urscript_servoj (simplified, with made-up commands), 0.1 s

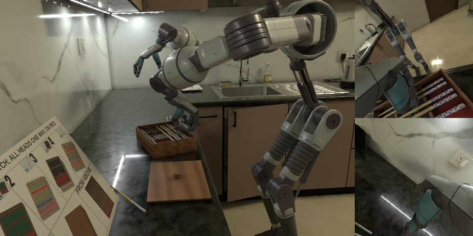R joints 74 65 -40 121 -124 82 -135, 676 -332 1066, 0 0 -100, 100 0 0, 119, tips 21 -14 152, 30 130 154, 6 130 154. L joints 114 40 -112 103 114 -78 -112, 578 146 862, 13 3 -99, 97 22 13, 0, tips 24 -43 133, 27 -71 136, 9 -55 79. Torso joints 471. Base. Camera 814 1361 1284, -16 -95 -28, -98 18 -4
right: servoj([1.2873, 1.1416, -0.6993, 2.1096, -2.1655, 1.4345, -2.3633])
right: rq_move(0)
right: set_thumb([0.021, -0.014, 0.152])
right: set_index([0.030, 0.130, 0.154])
right: set_middle([0.006, 0.130, 0.154])
left: servoj([1.9879, 0.6998, -1.9514, 1.7902, 1.9881, -1.3643, -1.9589])
left: rq_move(255)
left: set_thumb([0.024, -0.043, 0.133])
left: set_index([0.027, -0.071, 0.136])
left: set_middle([0.009, -0.055, 0.079])
set_torso([0.471])
set_base([0.000, 0.000, 0.0000])

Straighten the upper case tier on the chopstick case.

right: set_middle([0.006, 0.130, 0.155])
left: rq_move(249)
left: set_thumb([0.024, -0.041, 0.133])
left: set_index([0.026, -0.074, 0.136])
left: set_middle([0.009, -0.054, 0.083])
set_base([0.000, 0.000, 0.0005])
